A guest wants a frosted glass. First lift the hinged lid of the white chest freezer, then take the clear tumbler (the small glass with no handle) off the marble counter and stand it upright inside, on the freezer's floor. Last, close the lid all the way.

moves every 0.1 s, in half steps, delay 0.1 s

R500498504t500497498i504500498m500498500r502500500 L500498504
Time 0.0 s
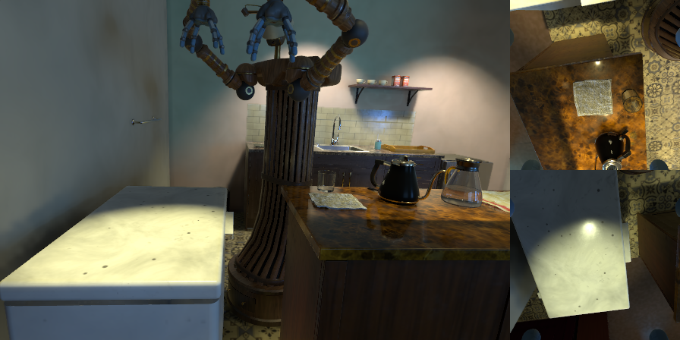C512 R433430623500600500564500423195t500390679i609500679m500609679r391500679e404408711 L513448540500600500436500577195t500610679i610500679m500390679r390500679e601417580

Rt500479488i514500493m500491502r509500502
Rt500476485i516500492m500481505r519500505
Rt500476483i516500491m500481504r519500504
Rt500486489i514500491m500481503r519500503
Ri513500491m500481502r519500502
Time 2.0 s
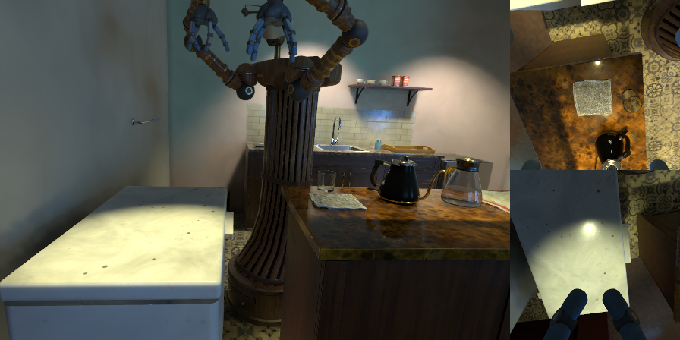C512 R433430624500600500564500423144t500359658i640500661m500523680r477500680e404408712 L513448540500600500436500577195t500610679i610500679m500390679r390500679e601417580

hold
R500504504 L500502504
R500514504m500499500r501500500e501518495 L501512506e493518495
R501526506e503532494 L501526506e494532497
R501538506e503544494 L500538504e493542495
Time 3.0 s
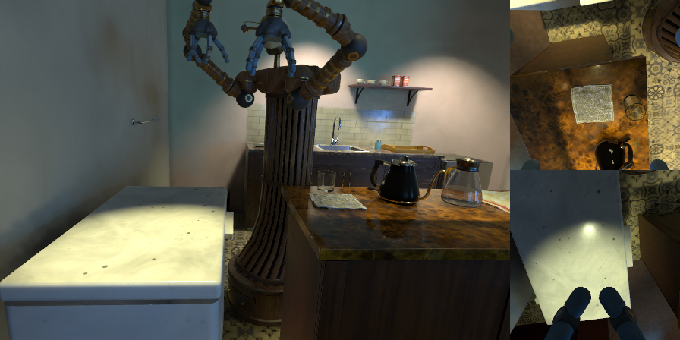C512 R433446623500600500564500423142t500359658i640500661m500520679r480500679e403423712 L513464539500600500436500577195t500610679i610500679m500390679r390500679e601432580

R501538506e502544492 L501538506e494542497
R500540504e502544492 L500538504e493544495
R500540504e503544494 L500538504e493544495
R500540504e503544494 L500540504e493544495
R500540504e501544495 L500540504e493544495
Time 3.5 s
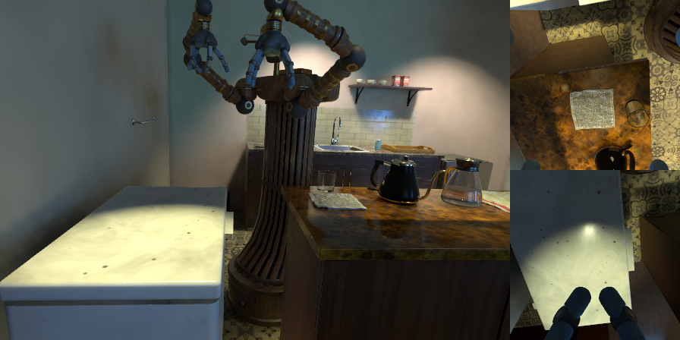C512 R433458624500600500564500423142t500359658i640500661m500520679r480500679e403434712 L513476540500600500436500577195t500610679i610500679m500390679r390500679e601444580

R500538504e500544493 L500536504e493542495
R500534504e502542492 L500532504e493540495
R500534504e503540494 L500534504e494540497
R500532504e506538494 L500532504e492538498
R500522504e508532493 L502520503e490532499
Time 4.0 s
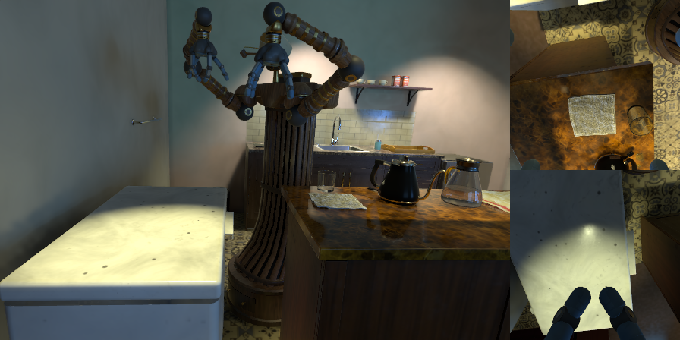C512 R433468623500600500564500423142t500359658i640500661m500520679r480500679e403445712 L513486540500600500436500577195t500610679i610500679m500390679r390500679e601454580

R501508506e507518492 L500506504
hold
hold
R500500504
hold
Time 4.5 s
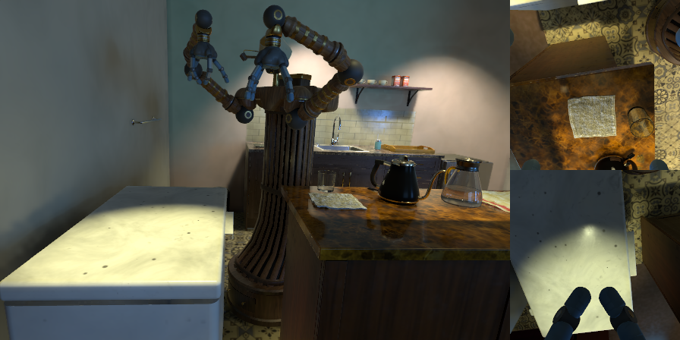C512 R433469624500600500564500423142t500359658i640500661m500520679r480500679e404447712 L513487540500600500436500577195t500610679i610500679m500390679r390500679e601456580

R501502502
R504510500501496502500 L501502502
R511520496502490503500 L502504503498500501500
R521538488505484504500 L501508502
R528552481507478508500 L503512501499500503500
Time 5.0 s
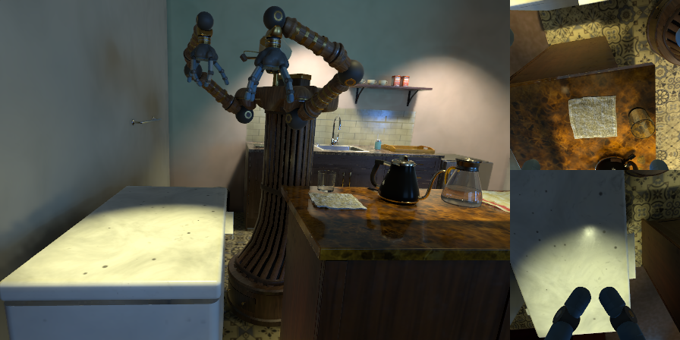C512 R435474622498600502569503428142t500358658i640500661m500520679r480500679e404449708 L513488539500600500436500577195t500610679i610500679m500390679r390500679e601457580

R532566475508472509500e514526453 L502516499499500503500
R536576470510468510500e518528448 L503518498498498504500
R539580471510468510500e520534442 L502522499498498504500
R541578471509468511500e522538443 L502524496499500505500
R539580471509466511500e525538444 L502528496497500506500
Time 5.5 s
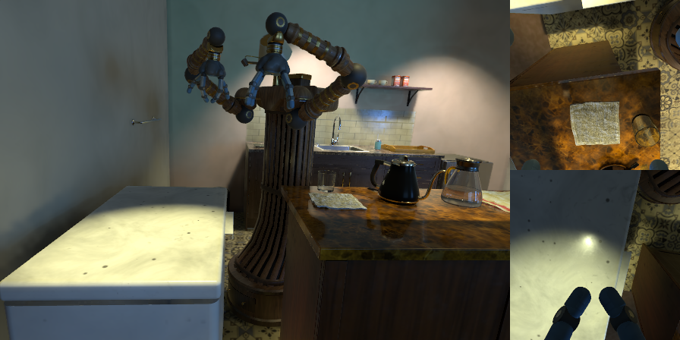C512 R445495613486599510586517452142t500358658i640500661m500520679r480500679e409457695 L513495538496600498435499576195t500610679i610500679m500390679r390500679e605461579

R539580471510466510500e529538442 L502530496495498507500
R539580471510468510500e531540443 L503534494495498507500
R540580470509468511500e535540445 L504536491495498507500
R540580470509466511500e538542446 L506536490496498509500
R540578470509466511500e540540449 L506536490494498510500
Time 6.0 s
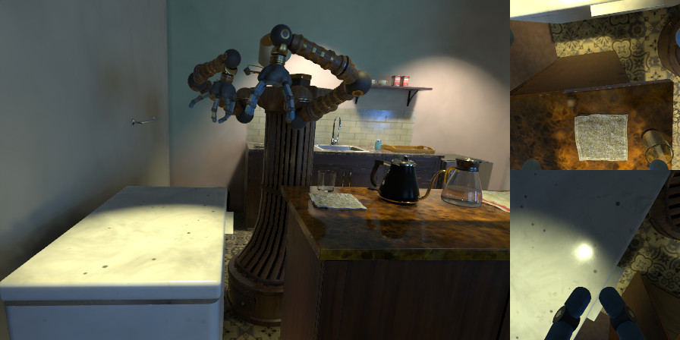C512 R455518603472595514594529485142t500358658i640500661m500520679r480500679e417467680 L514505534489599494434497575195t500610679i610500679m500390679r390500679e612469579

R540578470509466511500e546524455 L505536488494498513500
R540580472508466509500e550512459 L505532488494496513500
R540578472508468509500e550520459 L505526488494496513500
R539578471509468511500e550538455 L504520486494498513500
R539580471509466511500e550546455 L505514485494498513500
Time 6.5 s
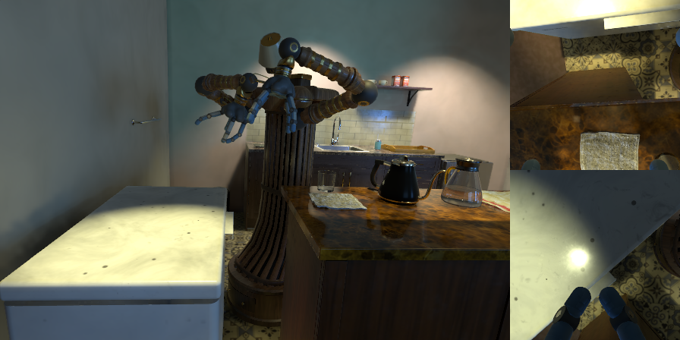C512 R465540594459590512590539518142t500358658i640500661m500520679r480500679e430474668 L515513529478597488432494573195t500610679i610500679m500390679r390500679e619478580

R539580471509466511500e552548458 L505508485494496513500
R539580471508466509500e553548460 L504500486492496514500
R540580472508466509500e558534464 L503492489492498514500
R538578473509468511500e567522468 L506486490493498511500
R539578471509468511500e568532470 L506480490494496510500
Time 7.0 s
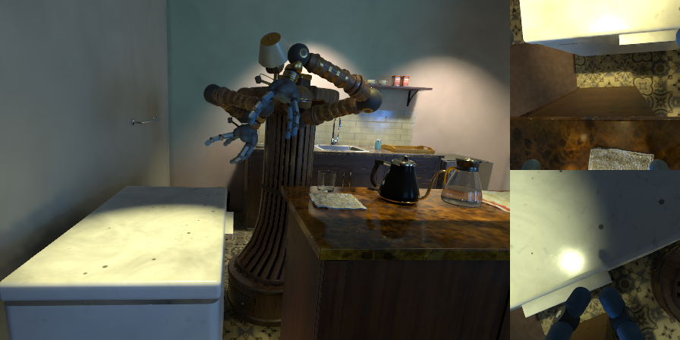C512 R475563585447584506575544550142t500358658i640500661m500520679r480500679e446484658 L515513524467593481431490572195t500610679i610500679m500390679r390500679e625485582

R539582471508466509500e560546472 L504478491494498510500
R537588472508468509500e557558474 L502478492494498510500
R530594476507472508500e553564476 L501478495495498507500
R524598481504476507500e546568480 L501476497497498506500
R517590490502484503500e536562486 L501478497497498506500
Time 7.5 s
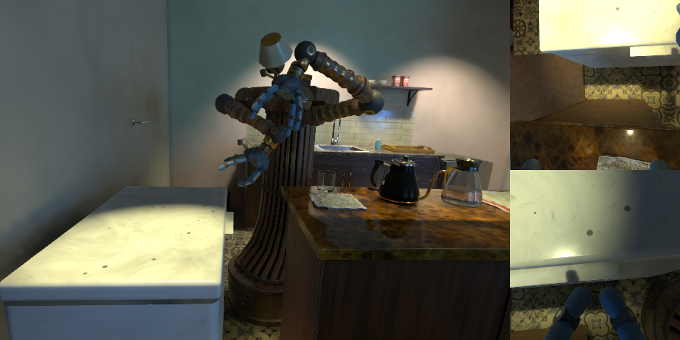C512 R484588576439579498554544572142t500358658i640500661m500520679r480500679e460499652 L516508521460589477431487571195t500610679i610500679m500390679r390500679e628486583

R511578496501490502500e529554490 L502482499
R503560498e520540495 L501486502498500504500
R501540502 L499490503
R501520502 L499494503
hold
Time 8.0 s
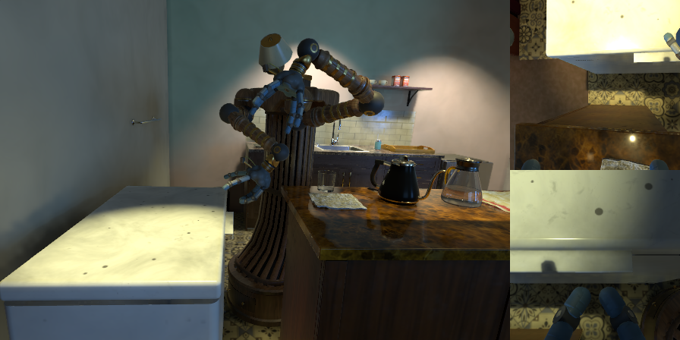C512 R486603575438578496550544575142t500358658i640500661m500520679r480500679e464507650 L516505520458587476431486571195t500610679i610500679m500390679r390500679e628487584

R500498504 L500498504
hold
hold
hold
L501496506
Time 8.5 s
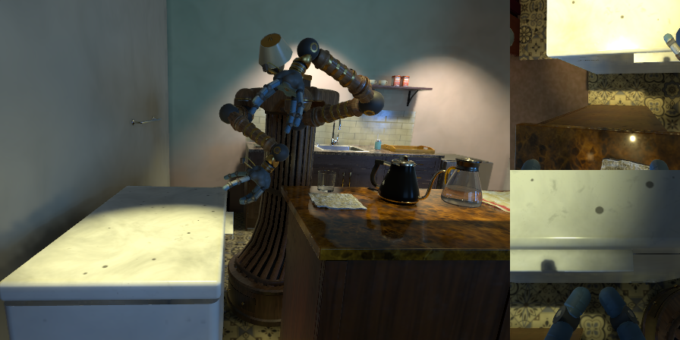C512 R486603575438578495550544575142t500358658i640500661m500520679r480500679e464507651 L516505520458587476431486571195t500610679i610500679m500390679r390500679e628487584

R500496500 L501496509
hold
L500496504
hold
hold
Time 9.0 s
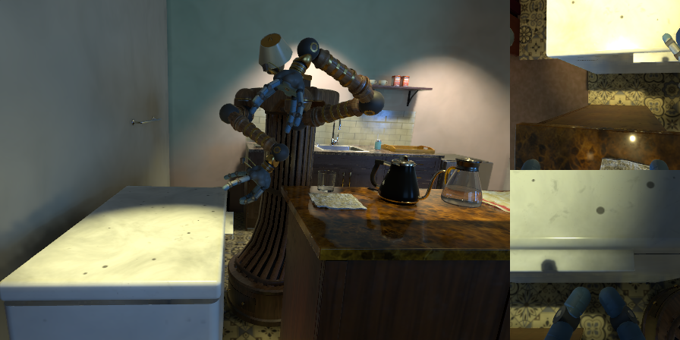C512 R486602575438579495550544575142t500358658i640500661m500520679r480500679e464507650 L516504521458587476431486571195t500610679i610500679m500390679r390500679e628487584

R498510504
R498524504
R497542502
R497558502
R494574501e521550500
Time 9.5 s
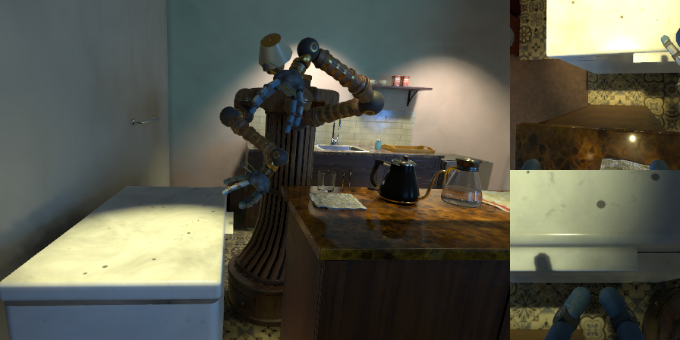C512 R485612575438579496550544575142t500358658i640500661m500520679r480500679e465514650 L516504521458587476431486571195t500610679i610500679m500390679r390500679e628487584

R492584502e525558499
R492580502e524556502
R489570502
R482550501
R476534502
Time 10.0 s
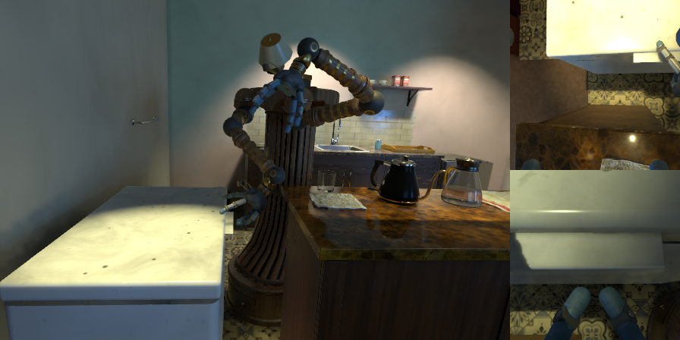C512 R482632574438578496550544575142t500358658i640500661m500520679r480500679e469527651 L516504521458587476431486571195t500610679i610500679m500390679r390500679e628486584

R470514501
R469504502
R469500499
R472498500
R478492501
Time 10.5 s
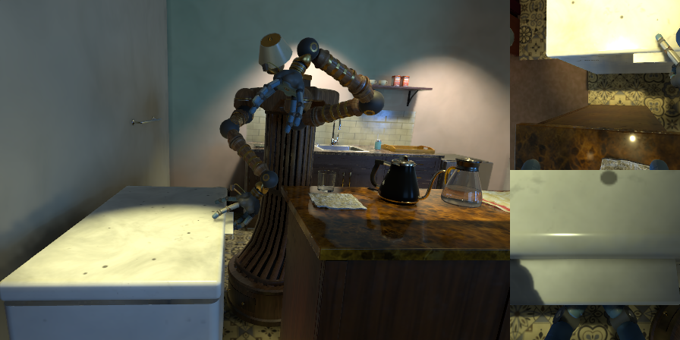C512 R474634573438579495550544575142t500358658i640500661m500520679r480500679e464528652 L516504521458587476431486571195t500610679i610500679m500390679r390500679e628487584

R483484503
R492480502
R498478504
R499476503e505486497
R499470503m503497499r503498499
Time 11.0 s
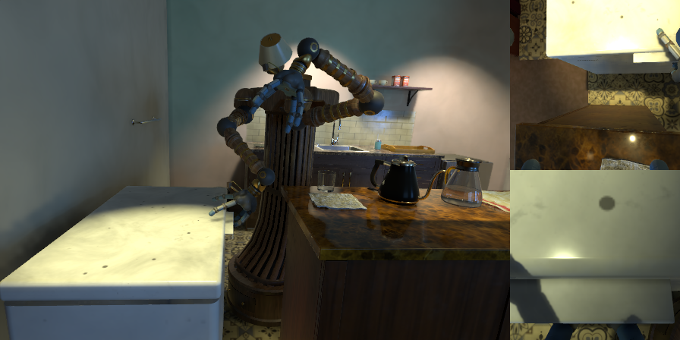C512 R471631573438578495550544575144t500358658i640500661m497522680r477502680e461525652 L516505520458587476431486571195t500610679i610500679m500390679r390500679e628487584

R501466502498500501500m505494498r507496498
R501462502m508490496r510493496
R499448503500500500500m510487495r514491494
R498426504m511485493r515490492
R495410503501502502500e493448500
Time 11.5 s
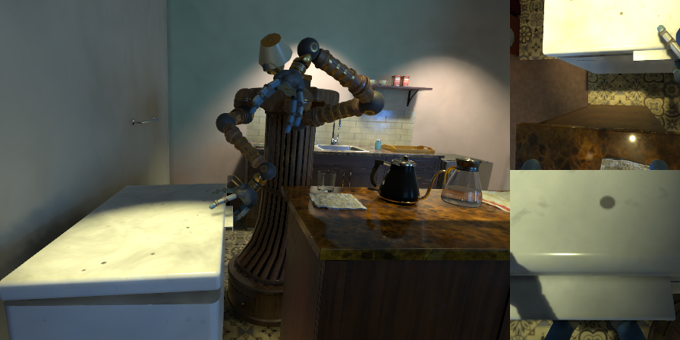C512 R472619573437577495549545575139t500358658i640500661m504517678r484497678e459518652 L516504521458587476431486571195t500610679i610500679m500390679r390500679e628487584

R488402503499502503500e491442501
R483396503499500503500e486444504 Le494504494
R480390502500500504500e483442507 L500498504
R476390502e487444505
R473390502502500503500e485442511
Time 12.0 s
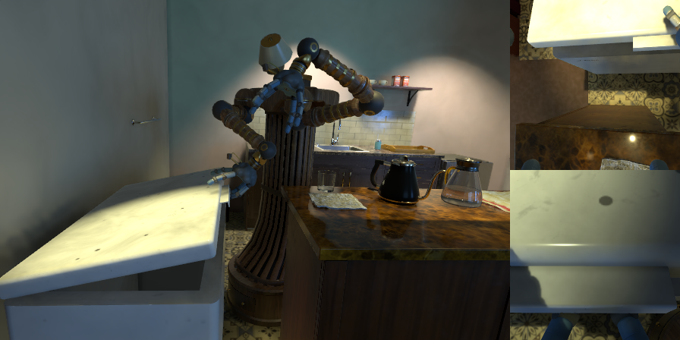C512 R467592573434575494547547574135t500358658i640500661m507513676r488494675e453500653 L516504521458587476431486571195t500610679i610500679m500390679r390500679e628487584

R469392502500500504500m491510504r489509505e490440510
R466394501500502504500m487513505r483513508e487446514
R463394500500502504500m487514504r482513507e487448517 L500496504
R461396500500500504500m492509502r488509504e490450515
R456396500500500504500m502497498r502498499e489450518
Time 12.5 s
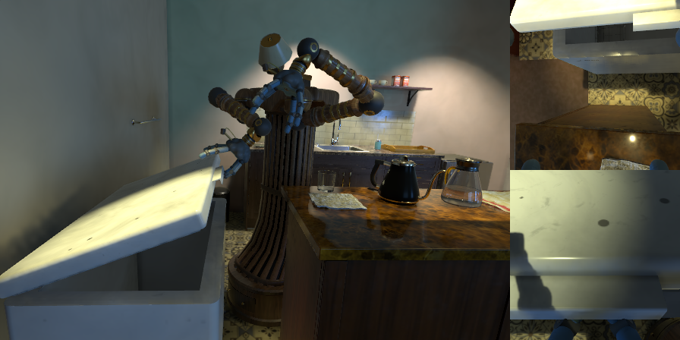C512 R457564572430572495545549574154t500358658i640500661m489532682r466511684e447483658 L516504520458587476431486571195t500610679i610500679m500390679r390500679e628487584

R454400501499500503500m509489496r508492497e490454515
R450402501499500503500e488454519
R444404500500500504500e489460518
R440406500500502504500e489466518
R437410499500502504500e490468519 L500498504
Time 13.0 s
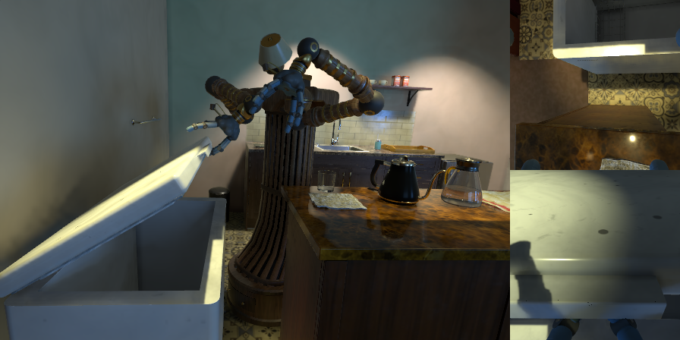C512 R442539571428569494543551574149t500358658i640500661m494527680r472506682e442469665 L516504521458587476431486571195t500610679i610500679m500390679r390500679e628487584

R435414499500500504500e490470519
R433416500500500504500e490474519
R427418498499500505500r503497499e491476517
R423420498e492480514
R421424499499500505500m505494498e484494512
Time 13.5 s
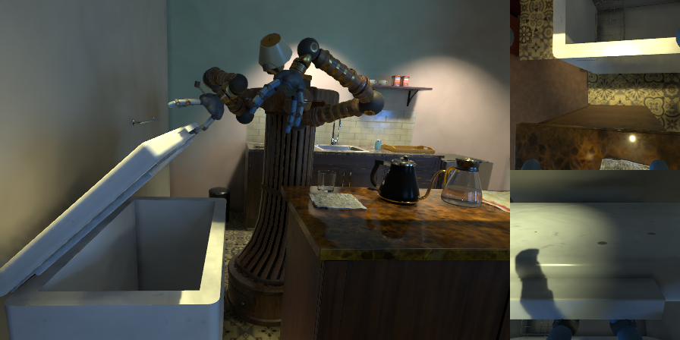C512 R423516570425566494541553574148t500358658i640500661m494526680r473505681e438460672 L516504521458587476431486571195t500610679i610500679m500390679r390500679e628487584

R418428499499500505500r503497499e480508505
R416432498499500505500m505494497r503497498e486504504
R411434498499500505500e493498504
R411438498499500505500e498500501
R408442498499500505500e494512497
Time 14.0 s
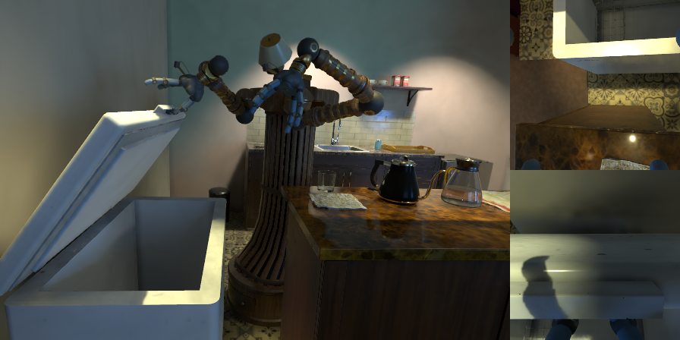C512 R400498568423563495540555574144t500358658i640500661m497522678r475502680e433459675 L516504521458587476431486571195t500610679i610500679m500390679r390500679e628487584

R406446497499498505500e488524491
R403450496499498505500e497522488
R401454497500500507500m504496498r502498499e511522482
R403462496500500507500r502498499e516524479
R414466499m505495498e519528477
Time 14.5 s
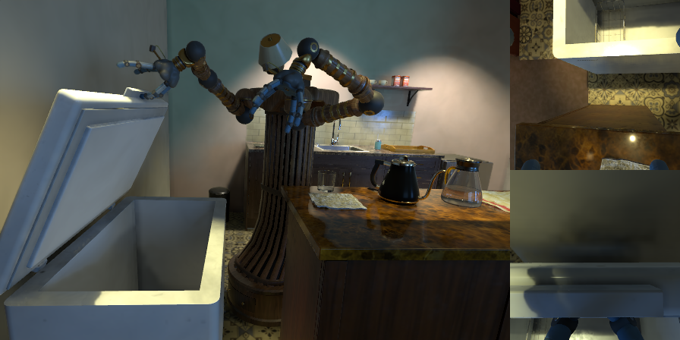C512 R373485566420560495538556574144t500358658i640500661m498522678r476501679e432462673 L516504521458587476431486571195t500610679i610500679m500390679r390500679e628487584

R426470499497498506500m504495498r502498499e523528473
R444478500m505495497r503497498e526528473
R464486502m505494497e526526473
R482496506e517518478
R497496506500500504500r502498499
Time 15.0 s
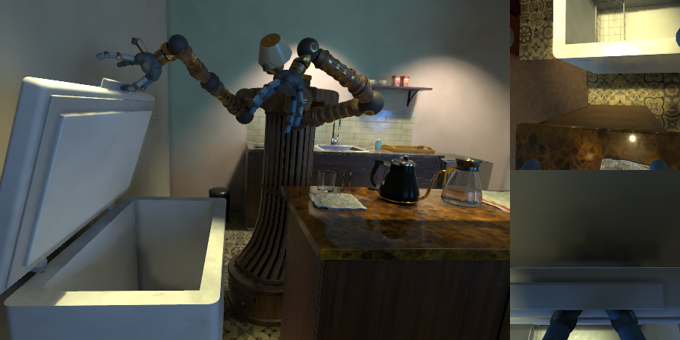C512 R359480565419559494536557573141t500358658i640500661m501519676r478498677e436467669 L516504521458587476431486571195t500610679i610500679m500390679r390500679e628487584

R501500506
hold
R502502508t500524517i471500517m499506503r480501503 L499496505
R511502507t500540521i461500518m498506503r461503502 L496492509500502500500
R524504509t500538516i463500514 L494486513501504502500
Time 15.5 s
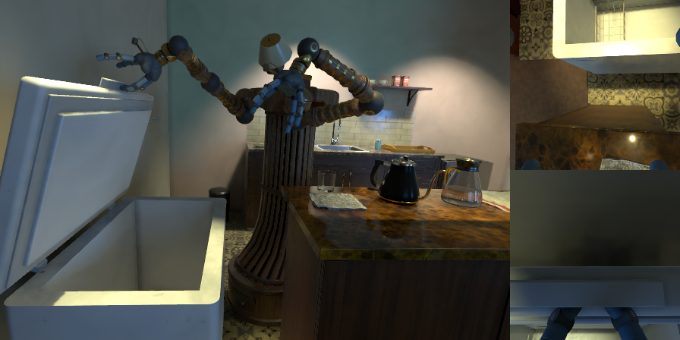C512 R360480565418557494535558574121t500381674i617500674m501522678r465497678e436466670 L516504521458587476431486571195t500610679i610500679m500390679r390500679e628487584

R534502510t500526505i478500505 L491478521501508502500
R537502508t500518501i485500501 L490472527502510503500
R549500509t500517500i488500500 L486466531502512503500
R566494510499500498500t500517500i488500500 L482460536502516503500
R582504517497502495500t500517500i488500500 L479452544505518504500e481492488
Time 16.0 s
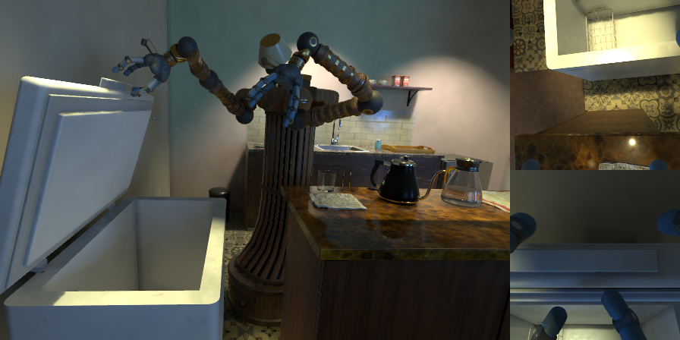C512 R373480566418557494535558573085t500419679i587500679m500524679r441500679e433461674 L512496528453586482439483578195t500610679i610500679m500390679r390500679e626486583

R586524524496506489500t500513500i488500500 L478450550506520506500e479488487
R574552529493510483500t500512500i488500500 L474448550506522506500e475490485
R561576529491514480500t500511500i488500500e485512502 L473450548506522506500e472492484
R549590529491516477500t500505500i488500500e479522503 L473450548505520504500
R547592528491516477500t500504500i488500500e475528501 L474450547505520504500
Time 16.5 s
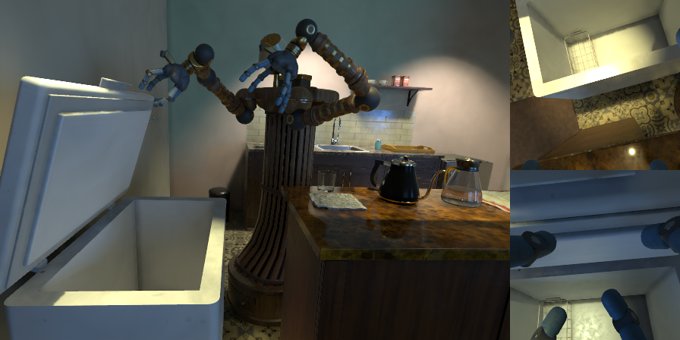C512 R392496572426567496549558565066t500438679i569500679m500524679r441500679e427460678 L505483541447584496457477587195t500610679i610500679m500390679r390500679e621482580

R546592531489514477500t500503500i490500500m500531501r501500500e468530500 L475450549504520507500
R548590530489514477500t500502500i495500500m500536500r499500500e467534503 L476450551504520507500
R548590530489516477500e469538502 L477450552506522506500
R545594529489518477500e468542500 L475450552506522506500
R537596527489520477500e468548500 L473452548506520506500
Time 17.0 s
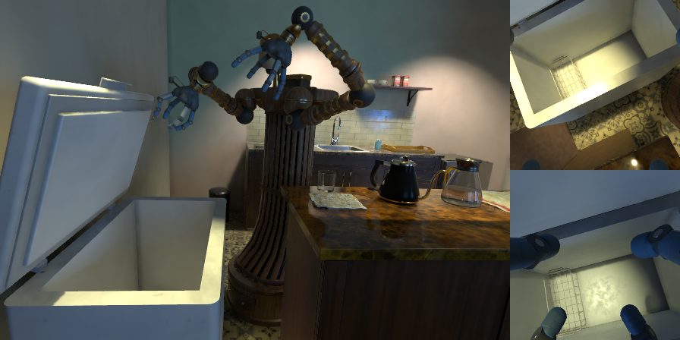C512 R405522579440580497568553550098t500440679i560500679m500558679r440500679e416467682 L498469555443581511476471593195t500610679i610500679m500390679r390500679e613478576

R531600526489522477500e468552500 L473452548505520504500
R523600524487524478500e468556500 L474452550505520504500
R518600519485526479500e469558502 L473452553504520507500
R508596518486528480500e470562501 L475452552504522507500
R504592514487530482500e473564502 L474452550506522506500
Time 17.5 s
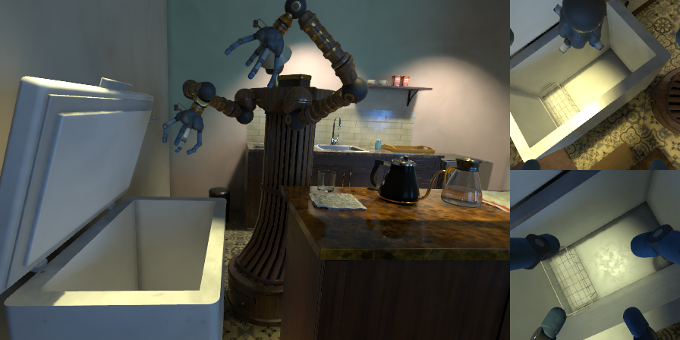C512 R412550584456590498587543525100t500440679i560500679m500560679r440500679e407481684 L490456568442578525496466594195t500610679i610500679m500390679r390500679e603473573

R495588512488530484500e475560505 L472452551506520506500
R490586510487530485500e477560504 L472454551505520504500
R486582508488532486500e481556507 L473454553505520504500
R483580507488532486500e482558506 L473452553506520506500
R483578507488532486500e482560508 L473452553504520507500
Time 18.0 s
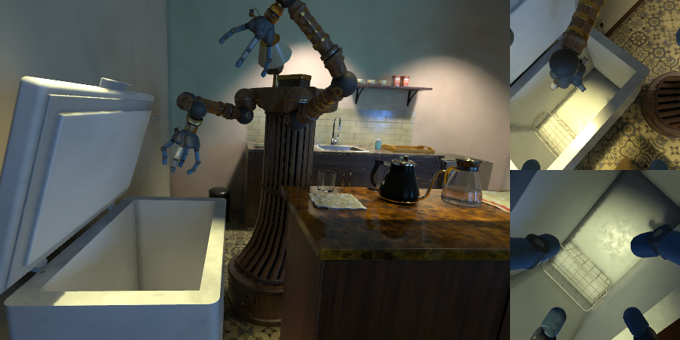C512 R409574586469595499595531493100t500440679i560500679m500560679r440500679e400496686 L483443582445573540516462591195t500610679i610500679m500390679r390500679e590468570

R482580508486532487500e481558511 L473454553504520507500
R483580507486532487500e484556512 L473454553506522506500
R483580507488532486500e487558510 L473454553506522506500
R482578508489532488500 L471454554506520506500e430492492
R483578507487530489500 L471454554503520505500e412498488
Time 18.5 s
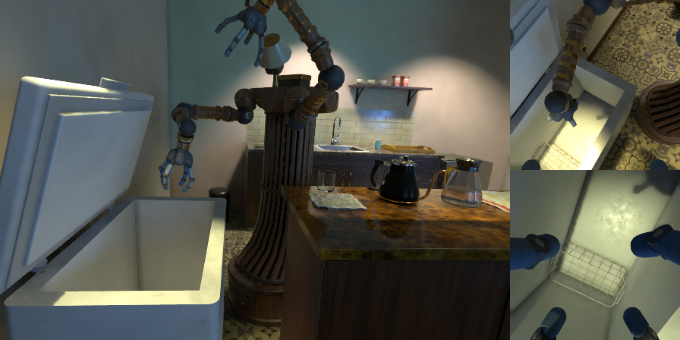C512 R404597587479598496590517460100t500440679i560500679m500560679r440500679e395511690 L475431596451568554536460584195t500610679i610500679m500390679r390500679e574463569

R483580507486530487500 L471456554503520505500e414498492
R482580508486532487500 L470456552506520506500e427490501
R483578507486532487500 L474460550506518506500
R485576506488532486500 L478464545505516504500e433494504
R487570505489528488500 L483468538502514503500e428502503
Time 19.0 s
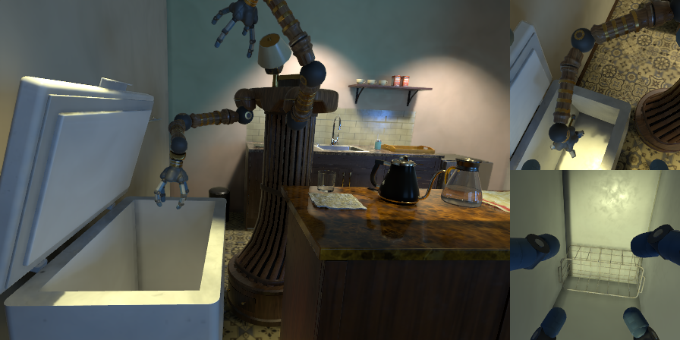C512 R400620588489599489575501433100t500440679i560500679m500560679r440500679e391527697 L468419609458564564552459575195t500610679i610500679m500390679r390500679e555460569

R490560506491524492500 L483474531502510503500e440502505
R490544506493518495500 L489482525502508503500e464500505
R494526506494512497500 L493486520501506502500
R500510504
R502502503
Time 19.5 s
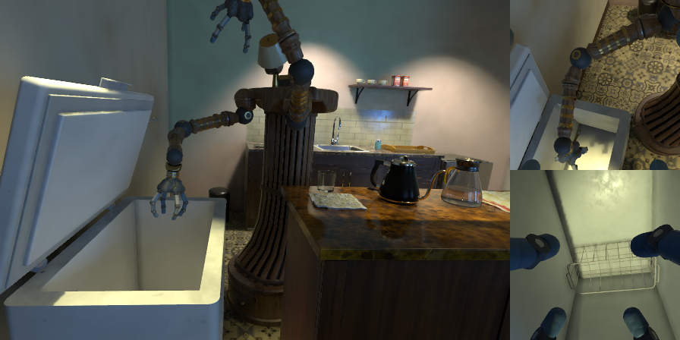C512 R398631588492599485563493423100t500440679i560500679m500560679r440500679e391535700 L465415614462563568558459571195t500610679i610500679m500390679r390500679e546459571

L502498503501500502500
hold
Rt500501500
Rt500513503i495501503m500495503r505501503
Rt500539503i487502508m500488508r512502508 L500500507
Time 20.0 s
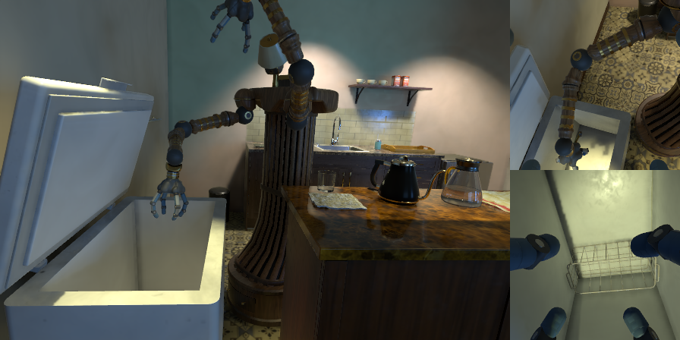C512 R398631588492598485564493423096t500444680i559500680m500559680r441500680e391535700 L465415613461562568558459570195t500610679i610500679m500390679r390500679e547459571

Rt500563494i479504509m499481509r519503509
Rt500572477i479504506m499475506r526503506
Ri482503503m499484503r516502503
Rt500522485
Rt500508493m500494500r506500500
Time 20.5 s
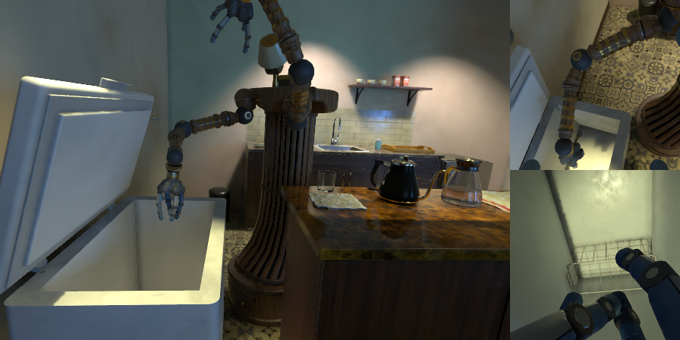C512 R398631588492598485564493423000t500527662i536505690m499536690r464504690e391535700 L465415614461562568558459570195t500610679i610500679m500390679r390500679e547459571

Ri496500499m500494499r504500500
Rt500501499m500497500
Rt500502498m500496499
hold
Rt500501499
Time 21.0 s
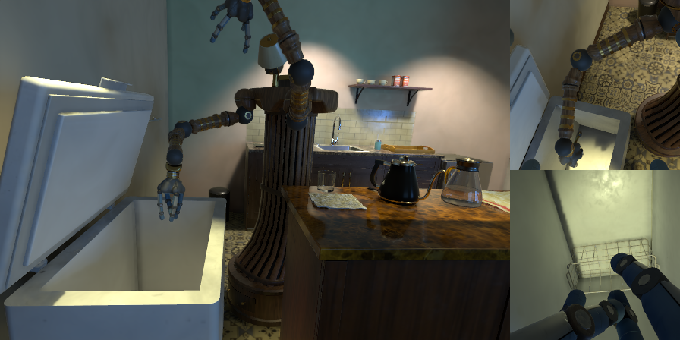C512 R398631588492598484564493423000t500527661i532505689m499535690r468504690e391535700 L465415614461562568558459570195t500610679i610500679m500390679r390500679e547459571

hold
hold
hold
Rt500504497m500498499
hold
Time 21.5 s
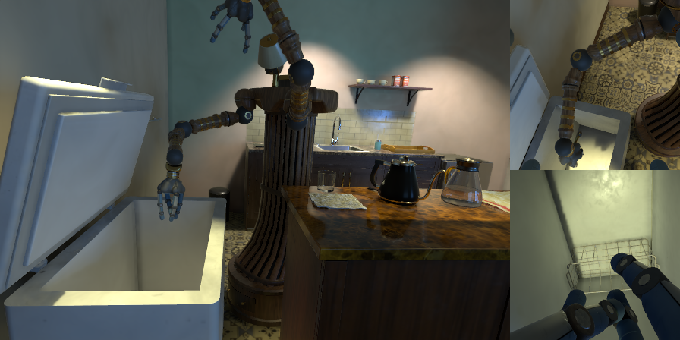C512 R398631588492598484564493423000t500527661i532505689m499535690r468504690e391535700 L465415614461562568558459570195t500610679i610500679m500390679r390500679e547459571

Rt500502498m500498500
Rt500500499m500501500
Rt500501499m500498500
Rt500501499
hold
